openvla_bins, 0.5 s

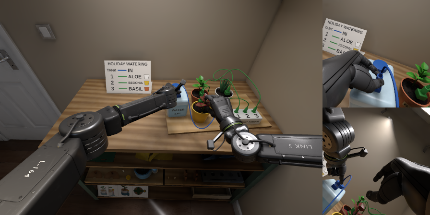R 172 -15 547, -11 -19 98, -24 -95 -21, 14, tips 13 21 104, 13 58 106, 5 37 62, -8 34 55, -18 33 50. L 85 -82 727, 65 10 75, 58 58 -58, 1, tips 13 -30 104, 14 -50 105, 5 -37 53, -8 -35 47, -18 -35 43. Base. Head -5 43. Camera 613, 0 -73 -68

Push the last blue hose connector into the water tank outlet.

128 128 128 128 128 128 45 128 128 128 128 128 128 128 128 128 128 128 128 128 128 128 128 131 131 138 123 134 0 128 128 128 128 128 128 128 128 128 128 128 128 128 128 128 128 128 128 128 128
